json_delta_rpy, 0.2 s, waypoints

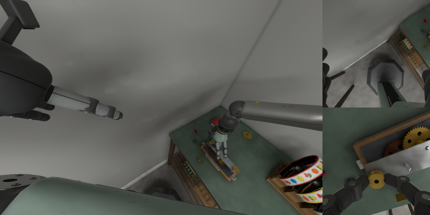R 475 -263 97, -1 1 -100, -93 -36 0, 18, tips 0 -18 145, 23 98 133, 0 17 146, -23 98 133. L 244 194 593, 42 0 -91, 0 -100 0, 126, tips 0 76 145, 23 -74 147, 0 -74 147, -23 -74 147. Base. Camera 132 12 753, 66 10 -74, 15 -99 0

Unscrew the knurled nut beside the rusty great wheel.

{"right": {"position": {"x": 0.0, "y": 0.6, "z": 4.1}, "rotation": {"roll": 0.0, "pitch": 0.1, "yaw": 10.5}, "grip": 0.02, "thumb": {"thumb_x": 0.0, "thumb_y": 15.4, "thumb_z": -5.7}, "index": {"index_x": 0.0, "index_y": -6.0, "index_z": 5.0}, "middle": {"middle_x": 0.0, "middle_y": -21.9, "middle_z": -8.9}, "ring": {"ring_x": 0.0, "ring_y": -6.0, "ring_z": 5.0}}, "left": {"position": {"x": -0.3, "y": -0.1, "z": 0.3}}, "base": {"forward": 0.0, "left": 0.1, "turn_left": 0.0}}
